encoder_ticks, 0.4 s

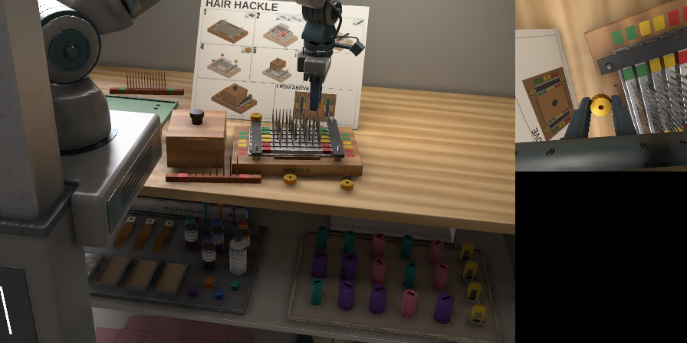R joints 44 61 11 74 -13 46 -115, 557 -381 89, 0 0 -100, -100 7 0, 26. Torso joints 585. Base. Camera -883 -466 716, 86 13 -49, 16 -99 2
2546,2741,2172,2889,1901,2575,734,26,585,0,0,2048

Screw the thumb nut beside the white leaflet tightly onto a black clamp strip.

2629,2760,2254,2847,1810,2616,400,0,585,0,0,2048
